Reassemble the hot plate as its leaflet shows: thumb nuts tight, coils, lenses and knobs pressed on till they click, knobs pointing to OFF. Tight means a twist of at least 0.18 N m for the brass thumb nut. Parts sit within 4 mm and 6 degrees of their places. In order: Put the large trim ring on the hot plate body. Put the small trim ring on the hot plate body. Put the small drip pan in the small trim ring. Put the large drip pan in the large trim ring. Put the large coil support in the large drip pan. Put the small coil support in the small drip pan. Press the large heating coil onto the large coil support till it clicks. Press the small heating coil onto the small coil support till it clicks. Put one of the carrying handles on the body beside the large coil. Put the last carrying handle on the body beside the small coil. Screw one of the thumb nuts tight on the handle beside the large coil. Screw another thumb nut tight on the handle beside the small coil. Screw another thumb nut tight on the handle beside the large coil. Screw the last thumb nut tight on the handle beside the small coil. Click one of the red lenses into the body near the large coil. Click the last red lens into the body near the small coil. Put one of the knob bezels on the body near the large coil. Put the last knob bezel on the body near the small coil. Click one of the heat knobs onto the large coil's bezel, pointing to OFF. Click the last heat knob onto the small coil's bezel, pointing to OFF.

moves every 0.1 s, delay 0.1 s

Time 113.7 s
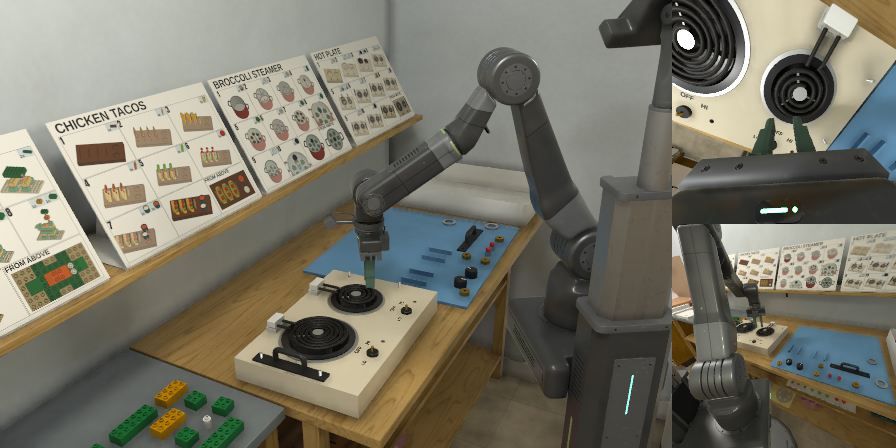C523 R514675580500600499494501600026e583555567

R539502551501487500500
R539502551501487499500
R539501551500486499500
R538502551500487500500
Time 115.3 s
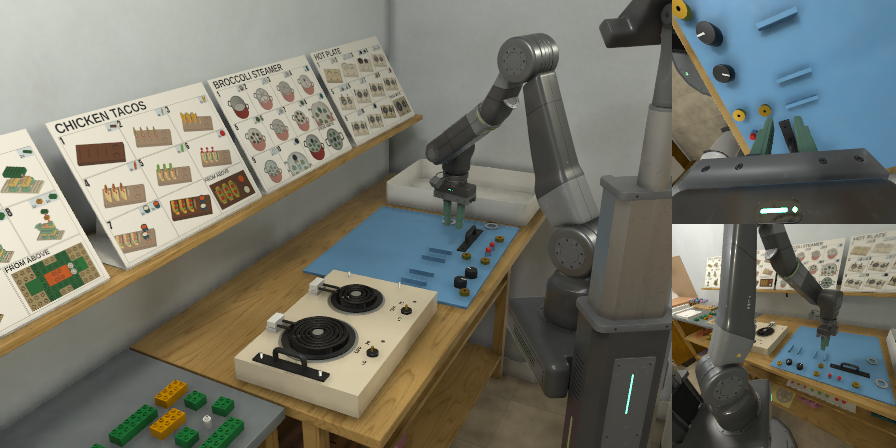C523 R578680667499600499425500566029e603555608

R526502535500490500500
R522502530500491500500
R520504526501492500500
R515506519501494499500
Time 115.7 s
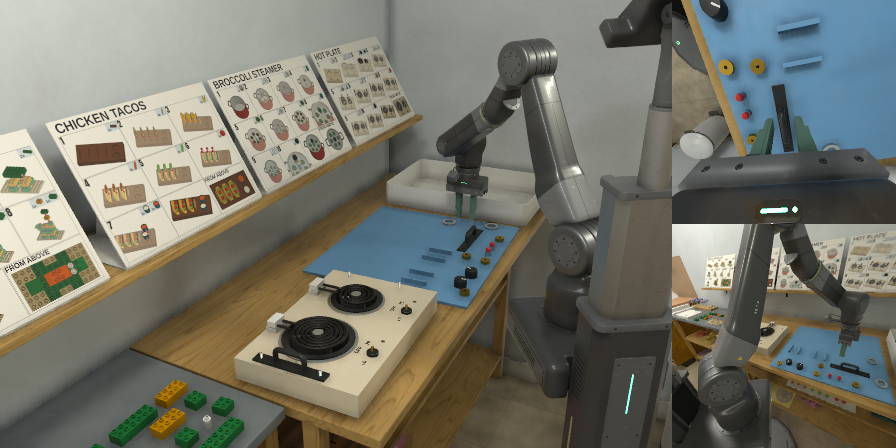C523 R590681685500600499415500553029e607560620

R511507514
R506509507
R503509503
R501506500
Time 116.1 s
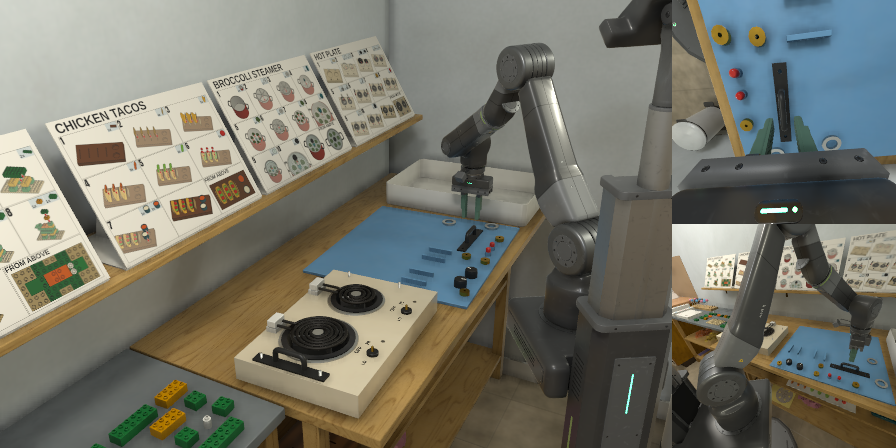C523 R594684690500600500413501550029e607562624

hold
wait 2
R501499499
hold
R501499497
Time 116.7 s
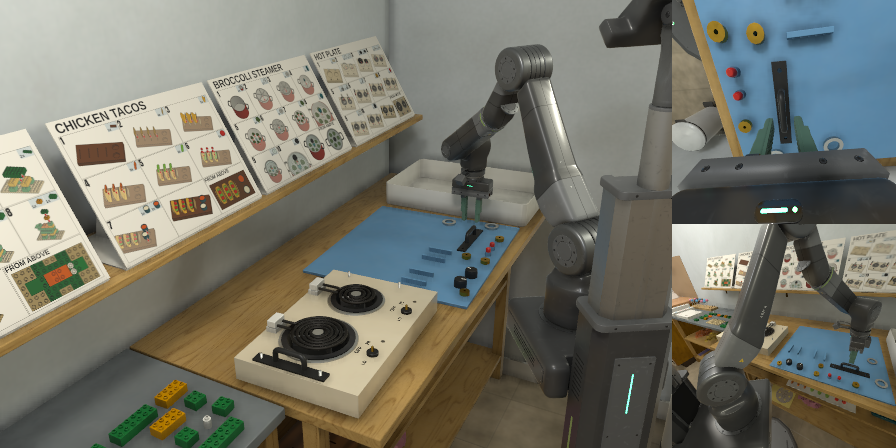C523 R594686690500600500413501550029e606562625

hold
hold
hold
R501508499500500501500
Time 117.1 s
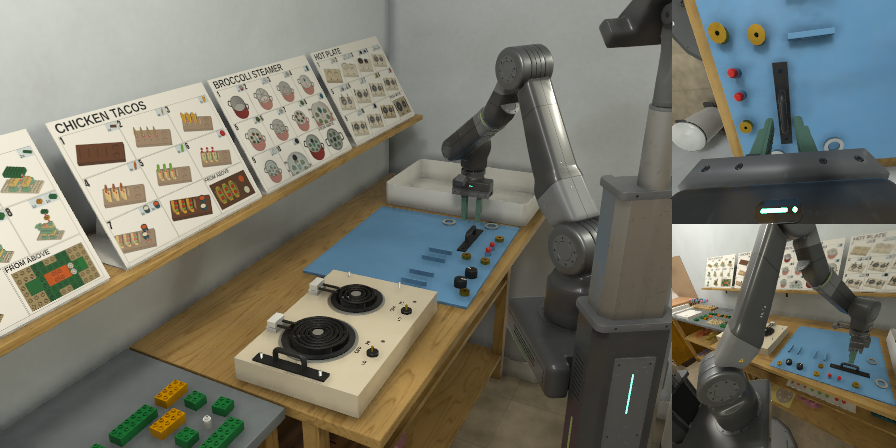C523 R594686690500600500413501550029e606562625

R502516498
R503520498
R502520499
R501516499
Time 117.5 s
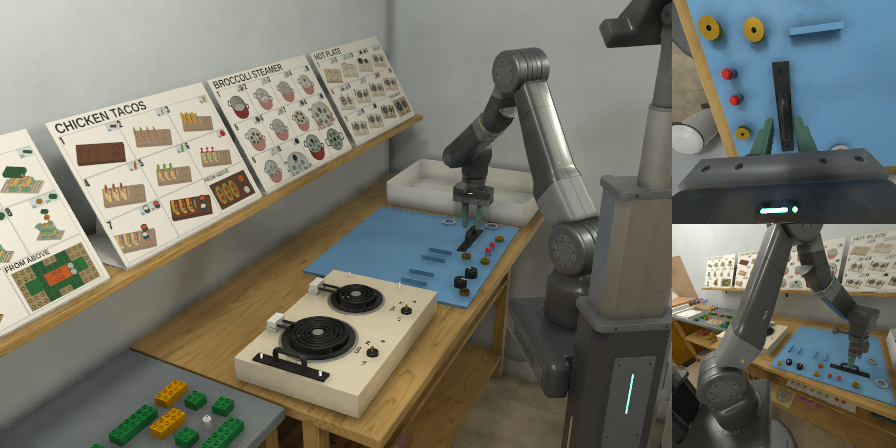C523 R595694690500600500413500550029e605566629

R500511499
R500506499
hold
hold
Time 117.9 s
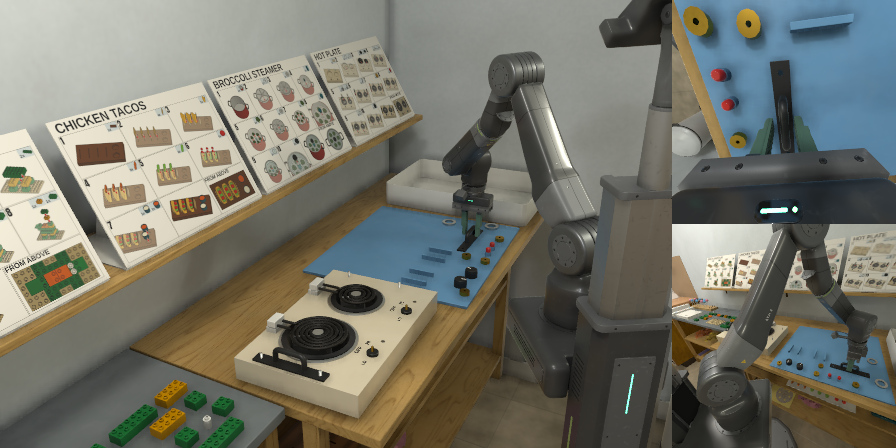C523 R595697690500600500413500550029e604567631

R501499499501500500471
hold
hold
hold
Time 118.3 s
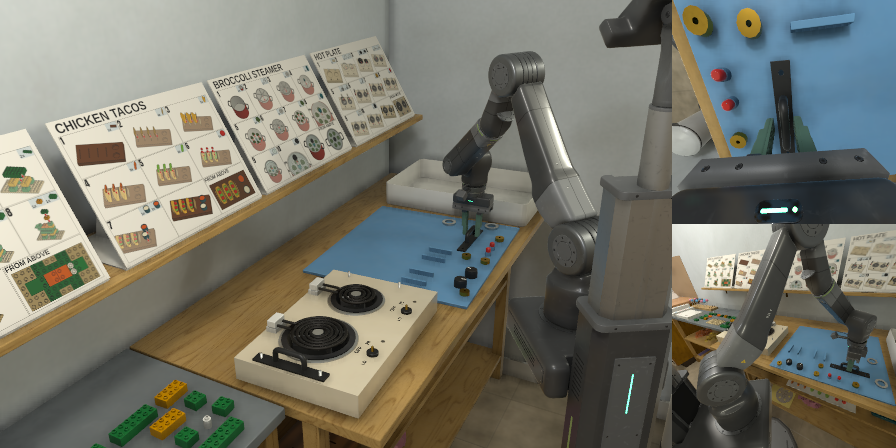C523 R595697690500600500413500550011e604567631

hold
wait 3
R500490499
R499481498500501500500
R493477491500502500500
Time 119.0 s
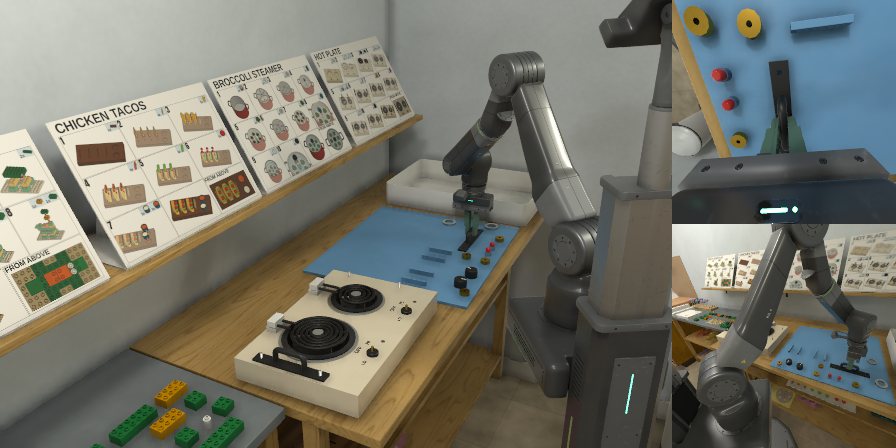C523 R595696690500600500413500550011e604566630

R486480485500504500500
R481484479500510500500
R477488476500515500500
R473490471499518500500
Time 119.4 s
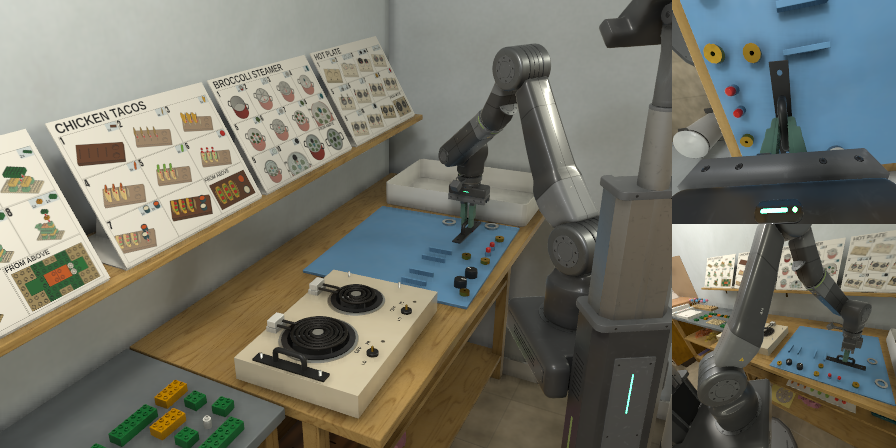C523 R588687683500600501419500559011e603560620

R469491468499518501500
R468492466500518501500
R468492466500518500500
R467492465500519500500
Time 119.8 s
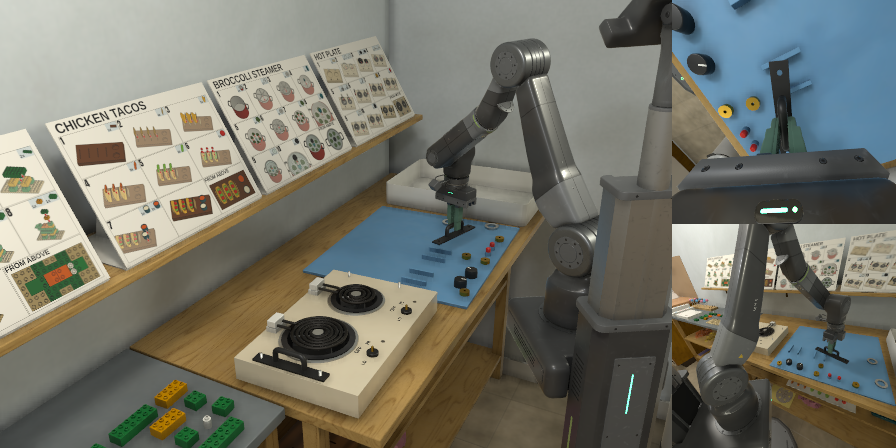C523 R575684669500600501438499579011e599556609

R467492465500519500500
R468492465500518501500
R468492466499518501500
R467493466499518501500
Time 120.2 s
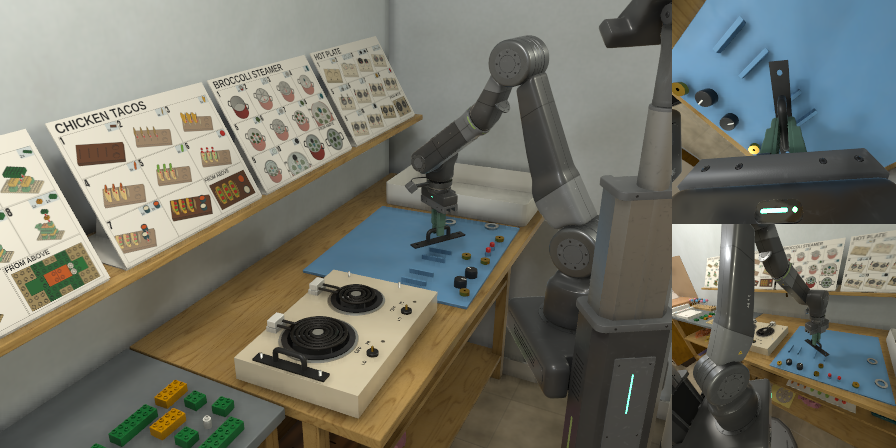C523 R563681656500600501459499591011e597555602

R467493466500518500500
R468492465500519500500
R468492466499519501500
R467492466499518501500
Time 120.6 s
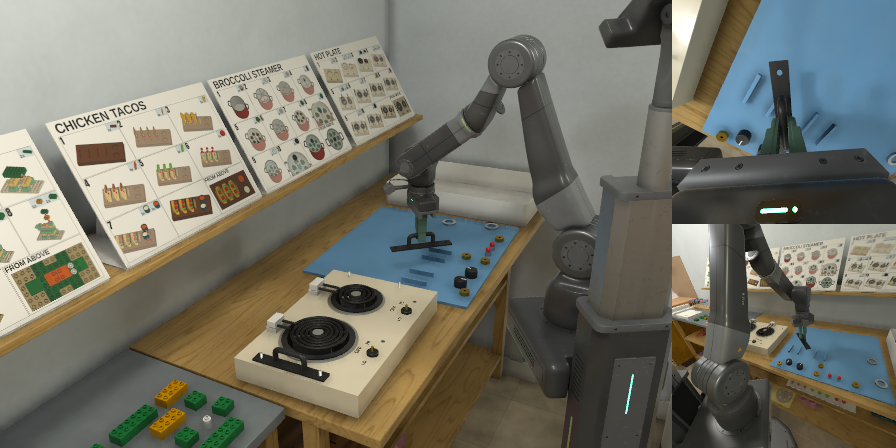C523 R547678639501600501489499599011e593553591

R467492466500518500500
R468492466500518500500
R469493467499518501500
R470493469499518501500
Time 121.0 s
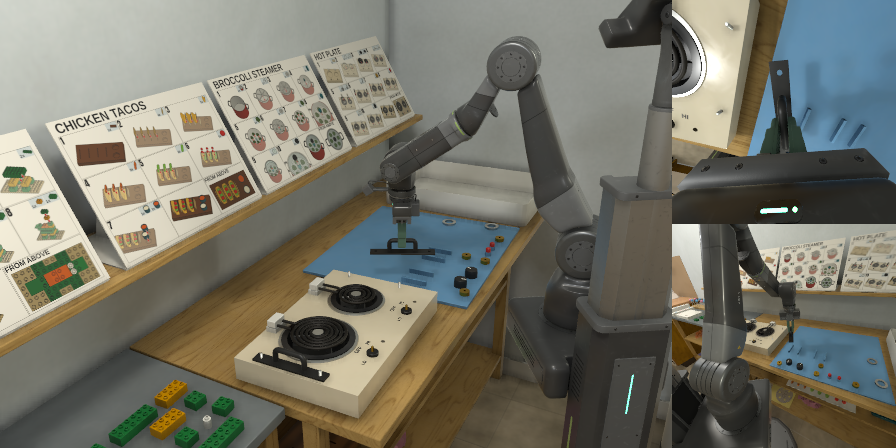C523 R533674624501600501516499599011e589553584

R472494471500516500500
R477496476500514500500
R483498482499512501500
R488499486499510501500
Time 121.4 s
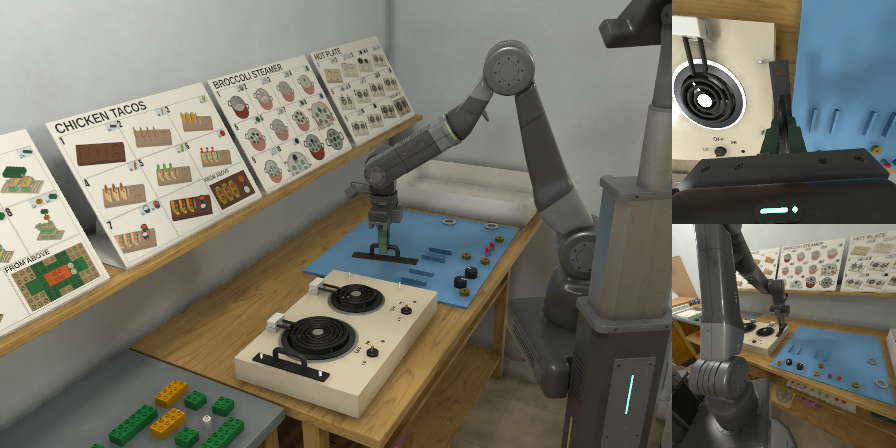C523 R522673613501600501536499593011e586554581

R490501489500508500500
R490505490500505500500
R491508491
R495509494
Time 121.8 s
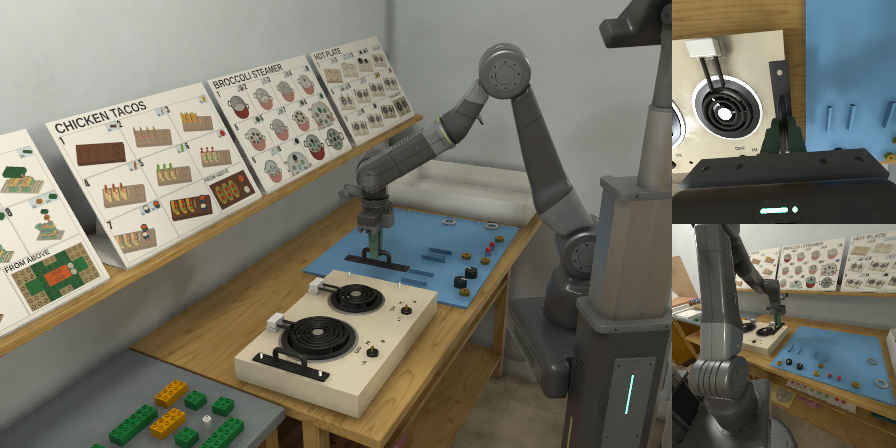C523 R517674608501600500547499588011e582556579

R499508497
R501505500
hold
hold
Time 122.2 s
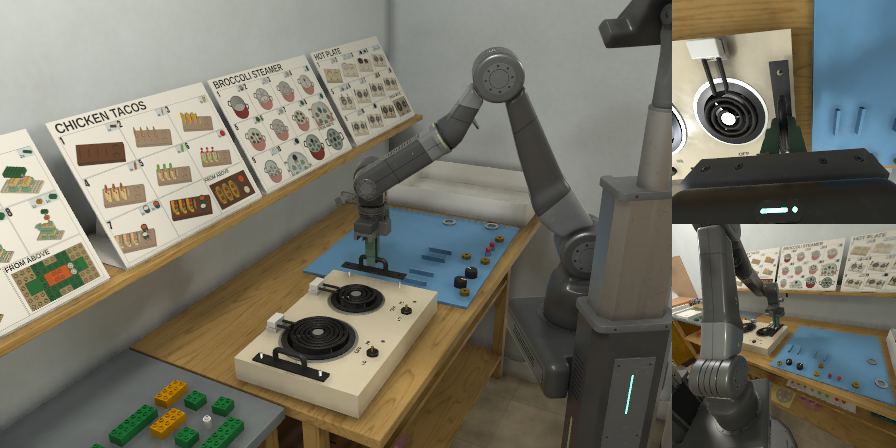C523 R516677606500600500547500588011e580557578

hold
hold
hold
R501500501
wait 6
R501502500
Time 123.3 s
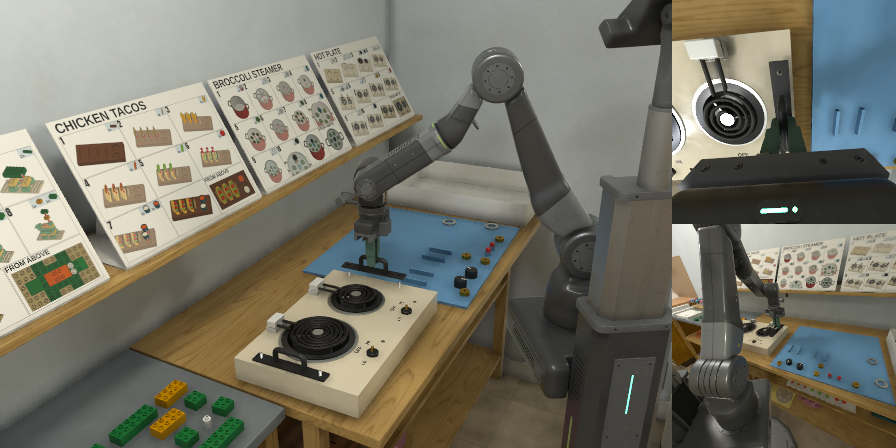C523 R516677606500600500547500588011e580557579

R501505500
R501507500
R501507500
R501506500
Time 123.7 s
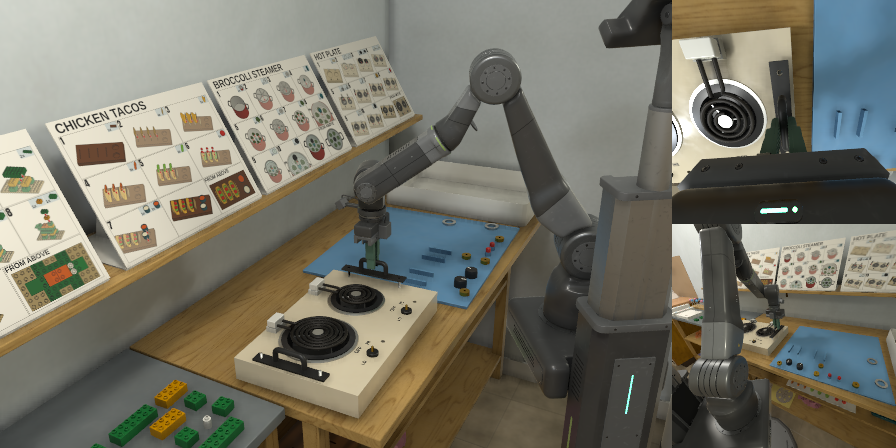C523 R516680606500600500547500588011e578558579

R501505500
hold
hold
hold
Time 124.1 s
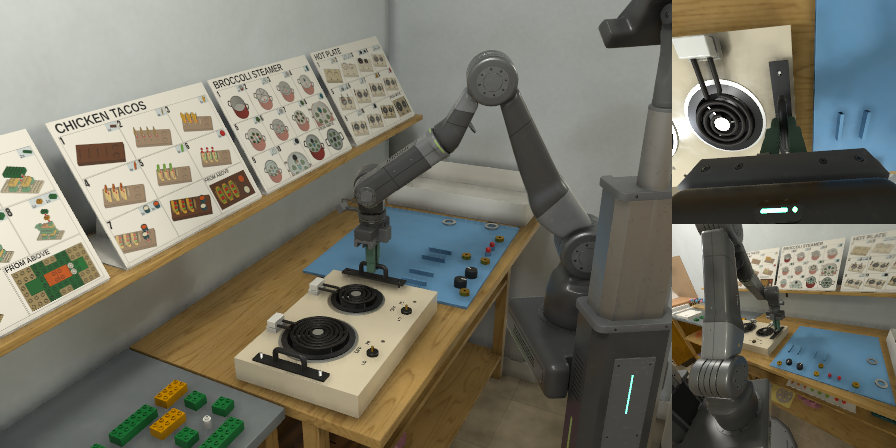C523 R516682606500600500547500588011e577559579

R501503500
R501506500
R501507500
R501505500
hold
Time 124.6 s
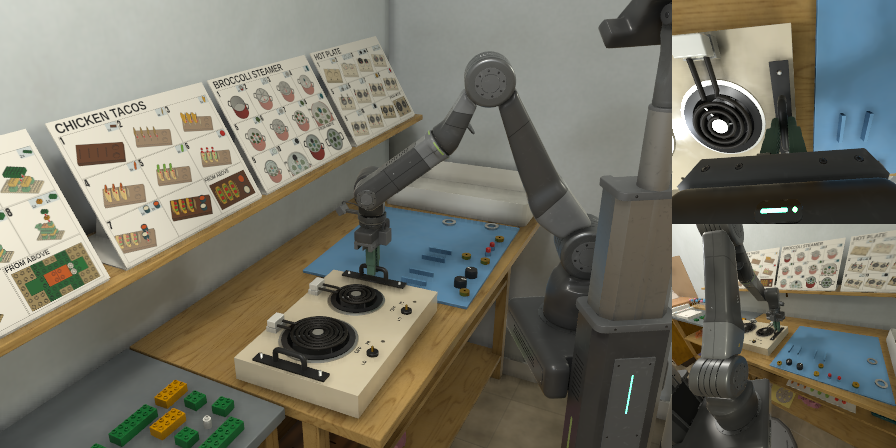C523 R516684606500600500547500588011e576560579

hold
R501500500
hold
hold
R501499500
R501499500500501500515
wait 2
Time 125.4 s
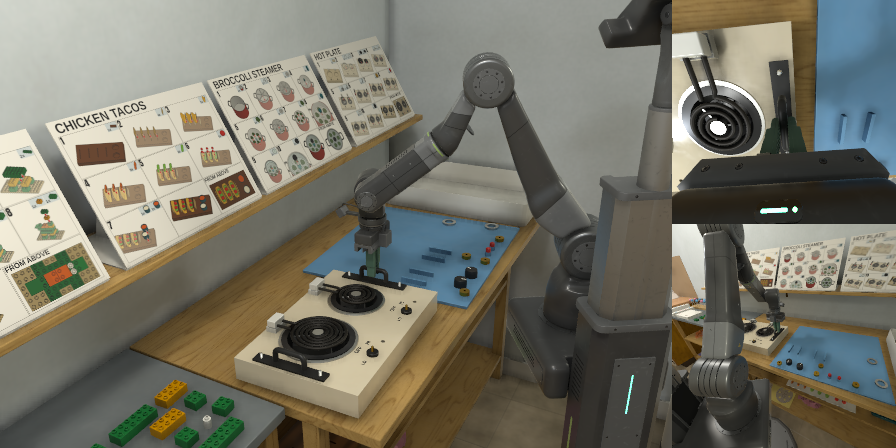C523 R516685606500600500548500588011e575560579

hold
hold
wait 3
R501490500
R502481501
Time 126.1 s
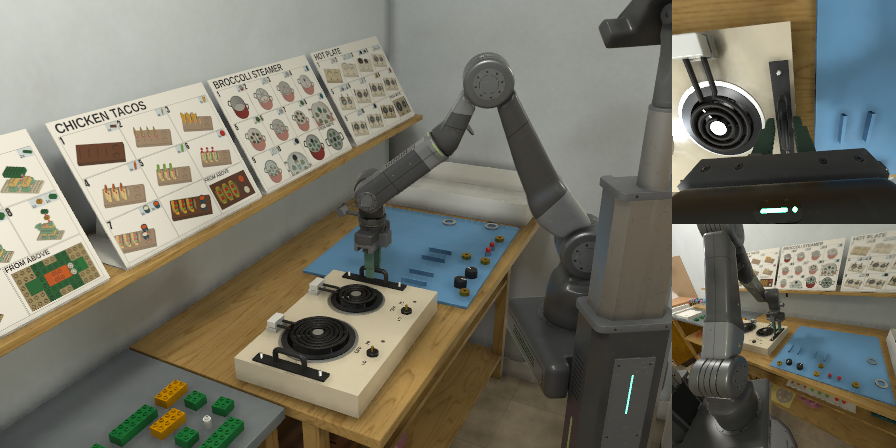C523 R516684606501600500548500588026e576559579

R508476505
R517478511500499500503
R531487522500496500500
R544497532500494500506
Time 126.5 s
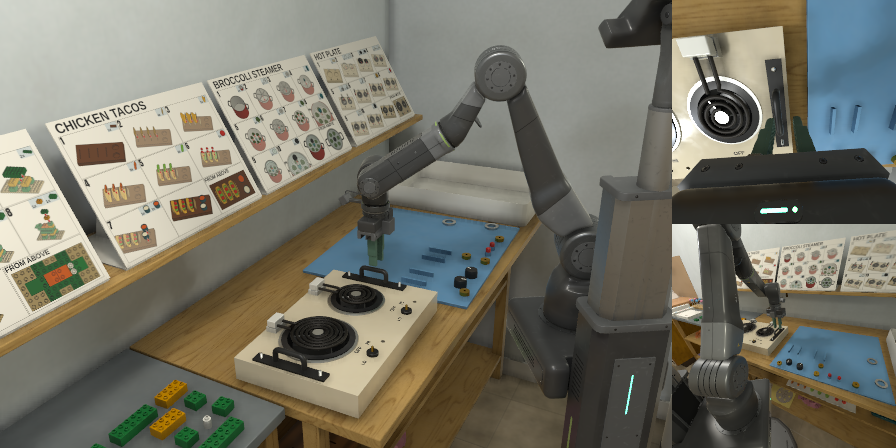C523 R519676608500600500548500588026e582556579

R550505537500494500500
R550509537500494500500
R550512536500494500500
R551512536500495500504
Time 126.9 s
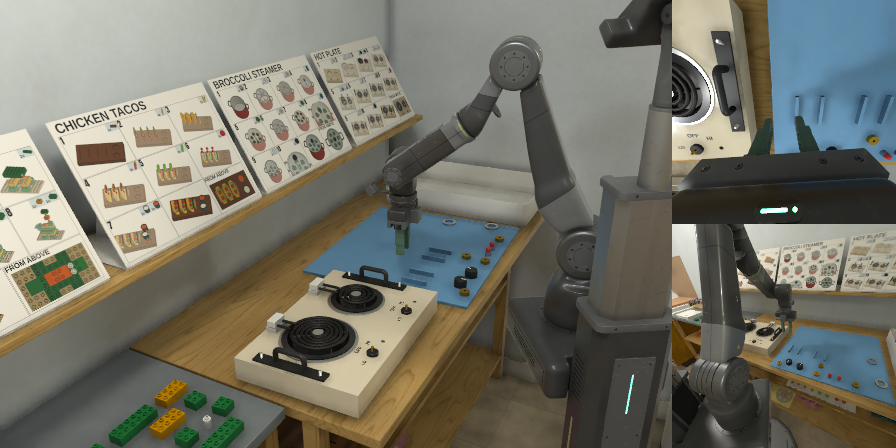C523 R538677624500600500540500592032e591553585

R551511536501495500500
R550511536501494500500
R548511534501494499500
R545510532501495499503
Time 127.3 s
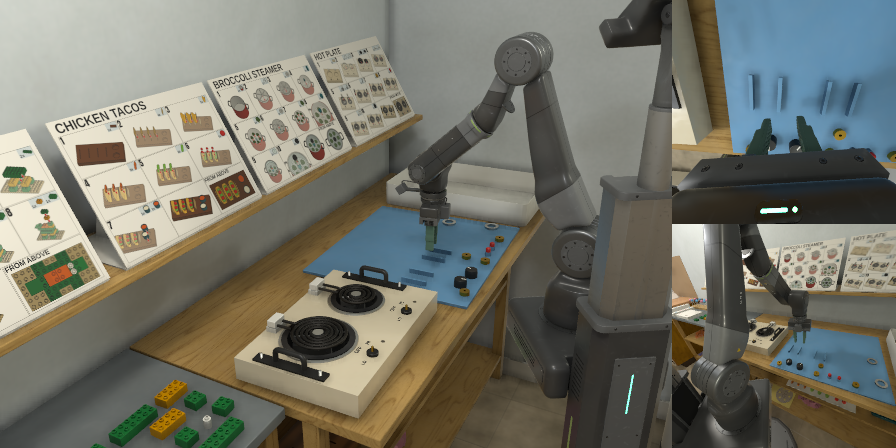C523 R559682639499600500532501595036e597552594

R539509528501496499500
R535508525500496500500
R530508522500496500500
R526509518501497499500
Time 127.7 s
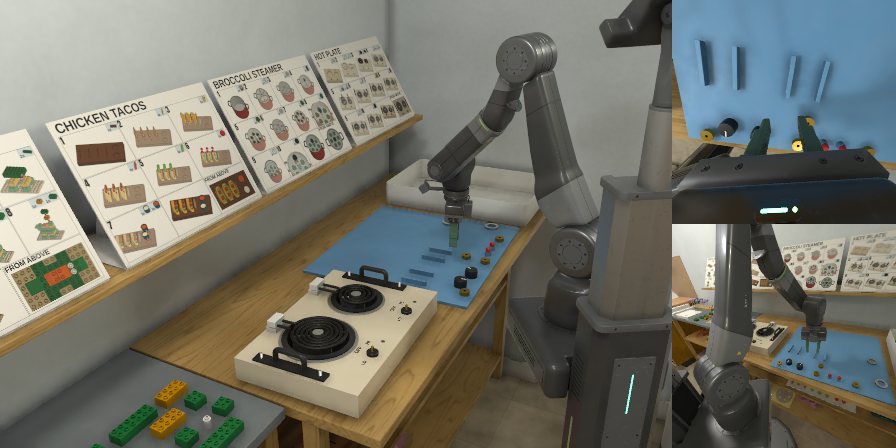C523 R576686652499600499525501597039e601553602

R519510513501498499500
R513510509
R508510505
R504510501
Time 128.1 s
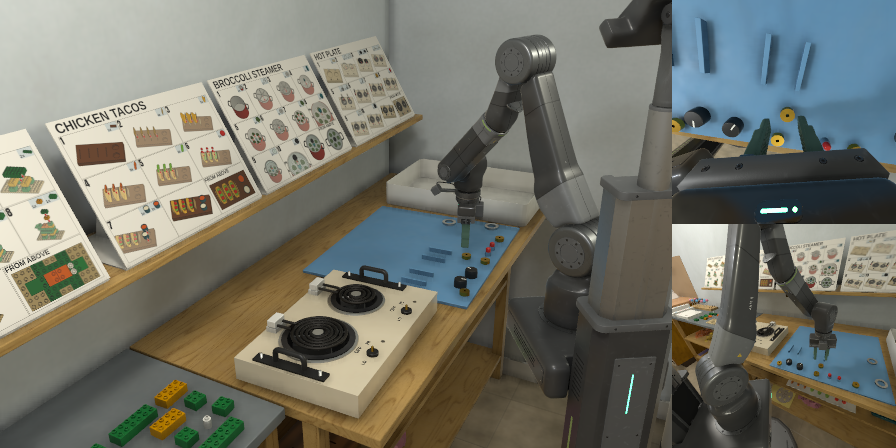C523 R584690659500600500522500597039e602556609

R501506500
hold
hold
R501499499
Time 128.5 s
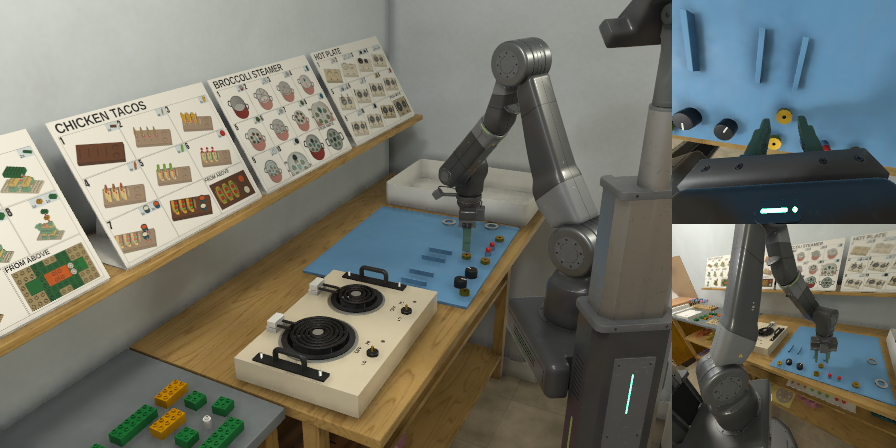C523 R585693659500600500522500597039e601557611

hold
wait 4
R501506499
R501512499
R501514499
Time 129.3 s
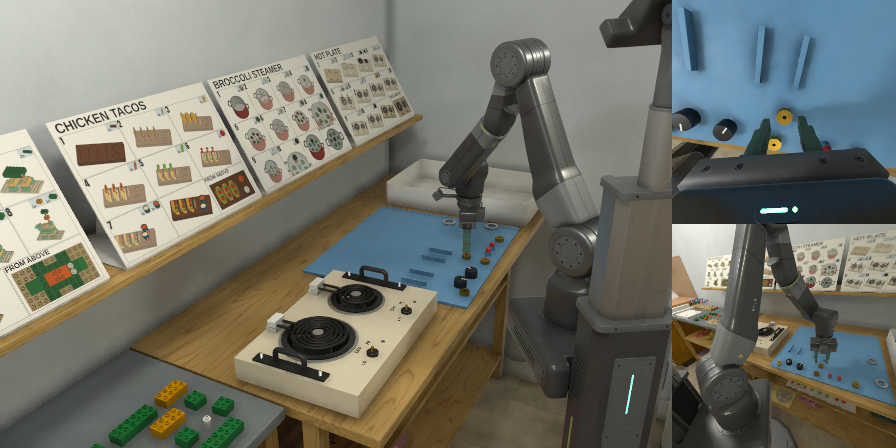C523 R586695659500600500522500597039e600557612

R501513499
R501511500
R501509500
hold
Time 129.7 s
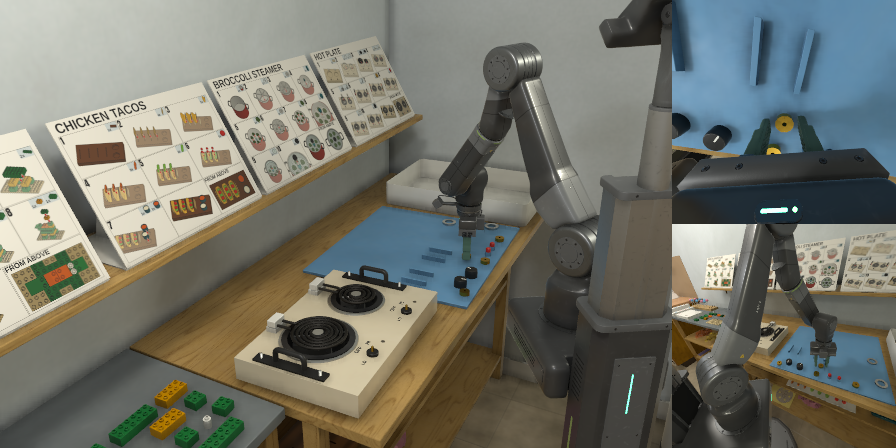C523 R586700659500600500522500597039e597560616

R501501499
hold
R501499499500500500461
hold
hold
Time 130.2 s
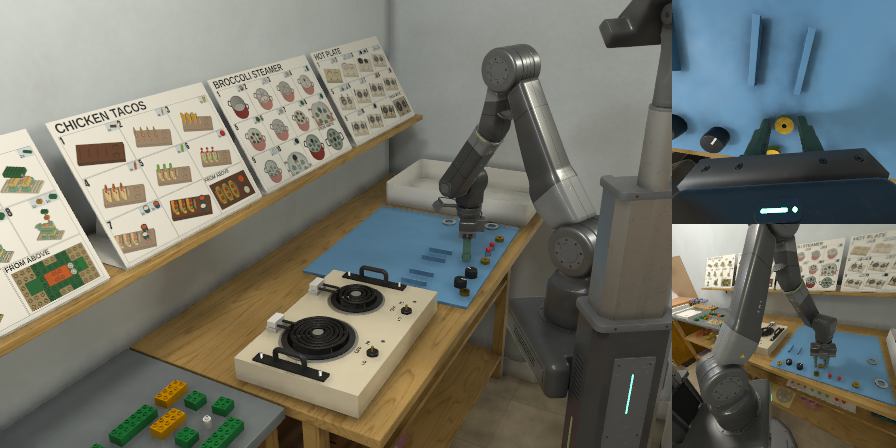C523 R586701659500600500522500597039e597561617

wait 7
R500499499
hold
hold
hold
R501491498
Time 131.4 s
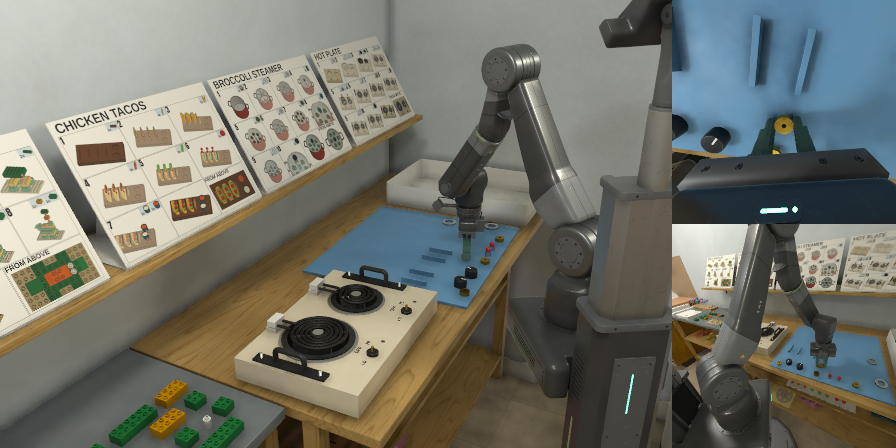C523 R586701659500600500522500597026e597561617

R499482496500499501500
R493478488500496501500
R486480478500492500500
R476485465500483499500
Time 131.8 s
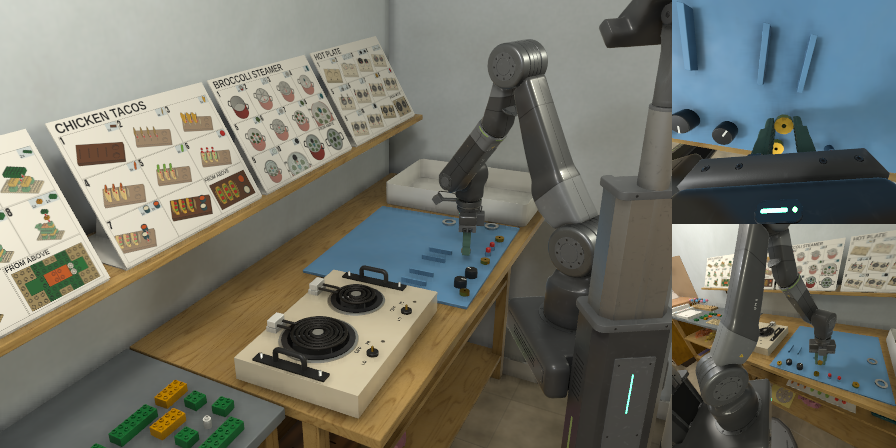C523 R584695657499600500520500598026e599557611

R469489455500475500500
R466491450500473500500
R466492450499474501500
R465494449499474501500
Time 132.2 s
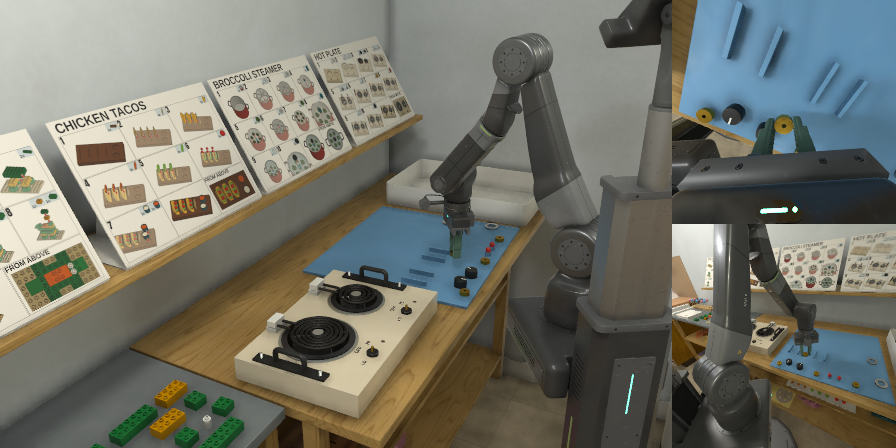C523 R572690639501600501489499599026e598553597

R465494449499474501500
R465494449499474500500
R465493449499474500500
R464494449499474501500
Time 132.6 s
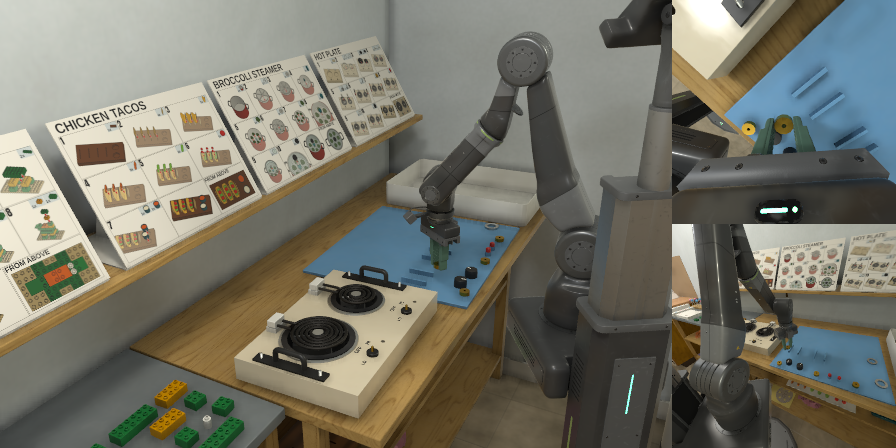C523 R556687615501600500448500585026e595551581

R464494450499474501500
R465494450499474500500
R465493449499474500500
R465493449499474501500
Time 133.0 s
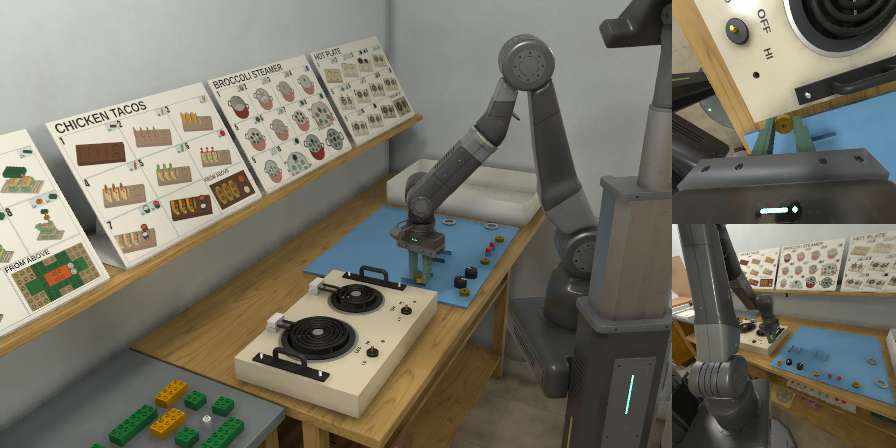C523 R541685593501600500420500559026e591551571

R465494450499474501500
R464494450499474500500
R464494449500474500500
R464494449500475501500
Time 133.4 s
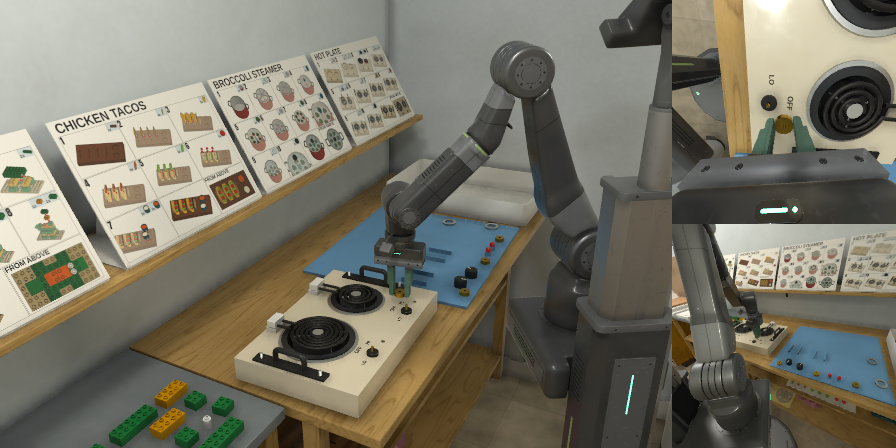C523 R526682570501600500403500524026e586554561

R464494450499474501500
R464493450499474500500
R464493450499474500500
R465494450499474500500
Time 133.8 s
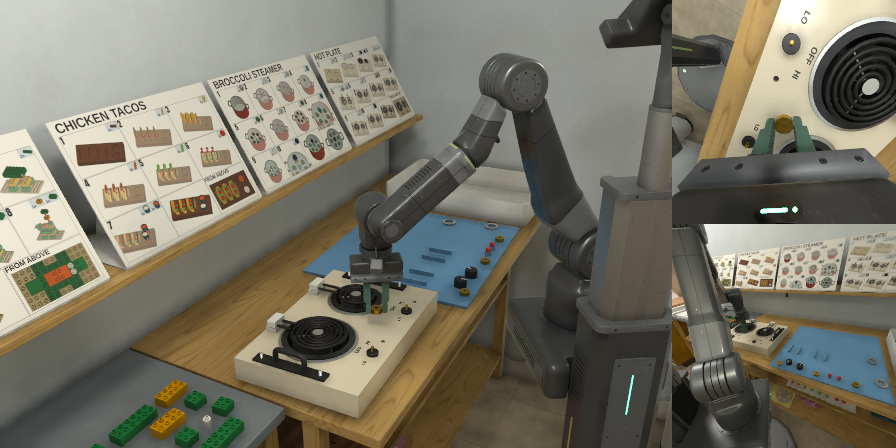C523 R513680551500600501400500491026e581558554

R466494451499475500500
R467494454499477501500
R470494458499478501500
R474495463500479501500
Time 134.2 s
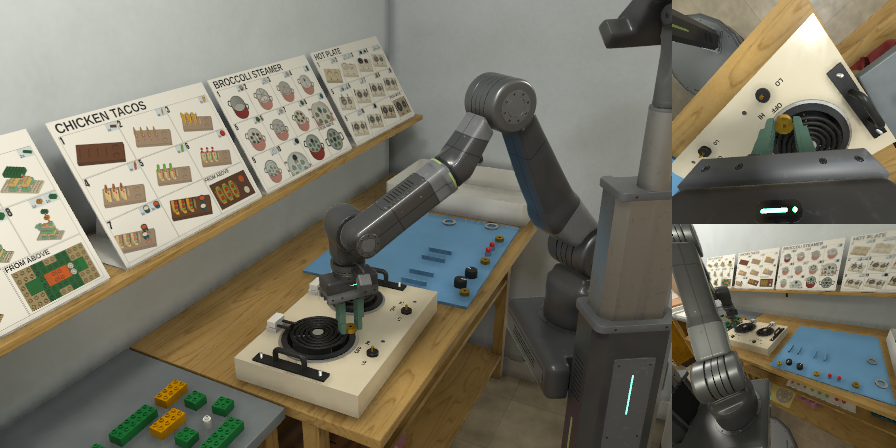C523 R497677527500600500412500452026e571567542

R477497467500481500500
R481500474499484500500
R485502480499486500500
R490505485500492501500
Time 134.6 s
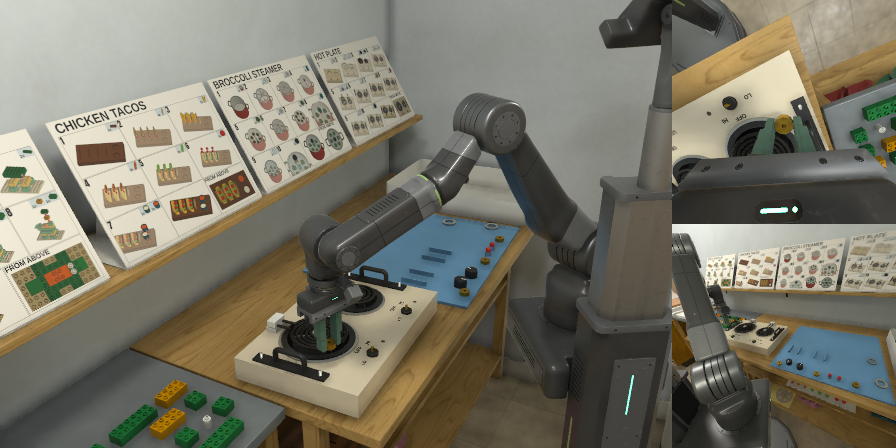C523 R488676514501600500427501432026e566572536

R493507489
R496509494
R498509499499500500500
hold
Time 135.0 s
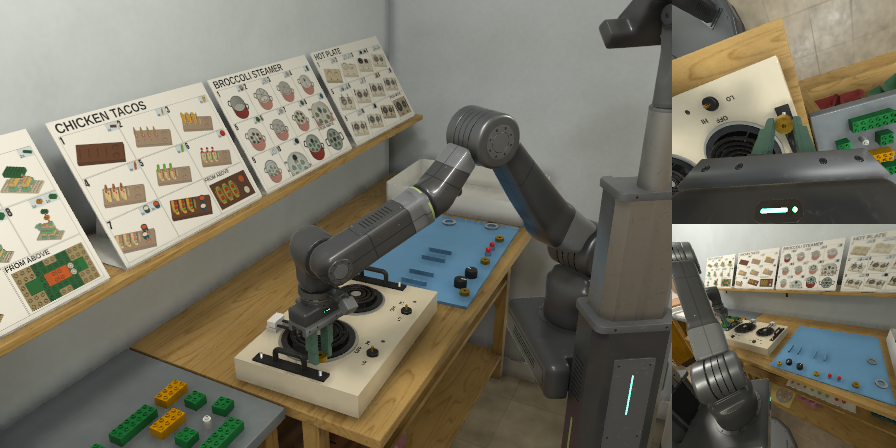C523 R484680509500600501432500427026e563577532

hold
R502499501
hold
hold
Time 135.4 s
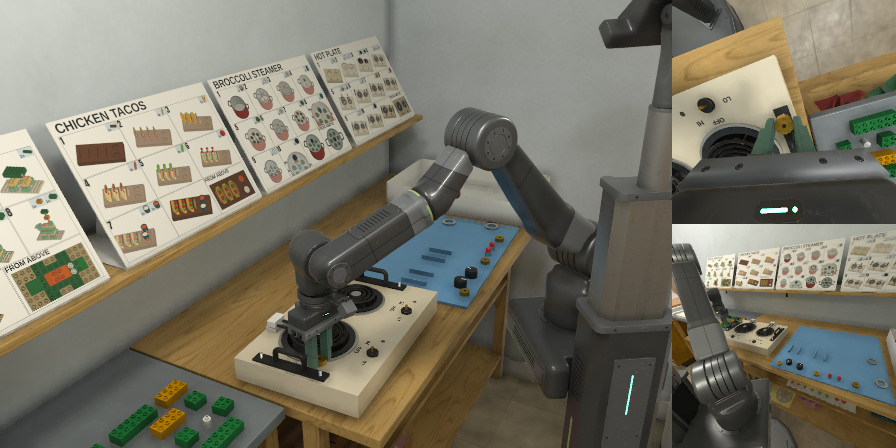C523 R484681509500600500432500427026e563577532

hold
hold
hold
hold
hold
R501499502
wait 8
R500502502
